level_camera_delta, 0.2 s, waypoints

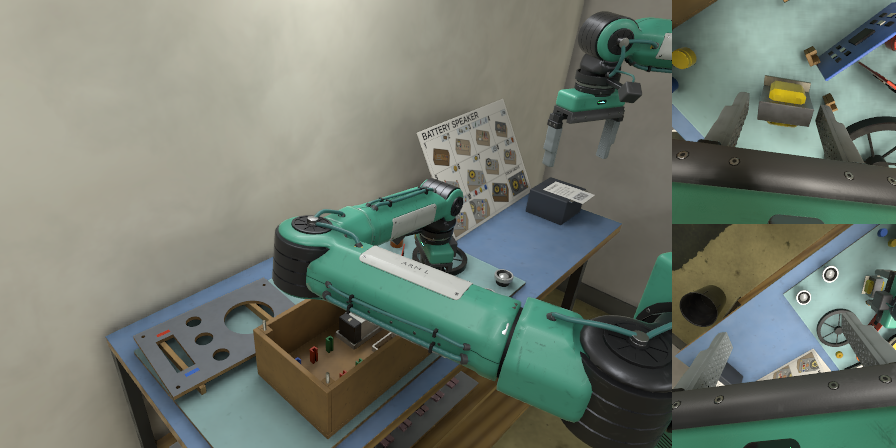R 445 364 857, 0 100 0, -95 0 -30, 110. L 203 668 861, 0 100 0, -13 0 99, 67. Base. Camera 716, 0 51 86, 100 0 0

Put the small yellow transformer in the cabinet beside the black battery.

R500500500500500500500 L500500500500499500463
